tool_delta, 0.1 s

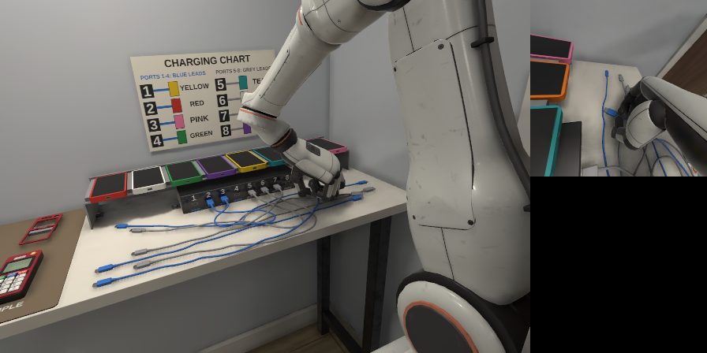R 114 346 725, -1 96 27, 99 5 -14, 0, tips 24 60 155, 26 85 154, 9 62 105, -14 57 94, -30 55 84. Base. Camera 343, -2 36 93, 100 7 0

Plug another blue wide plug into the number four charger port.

R499500505501500500501t500504500i499502502m500500500r500500500l500500500
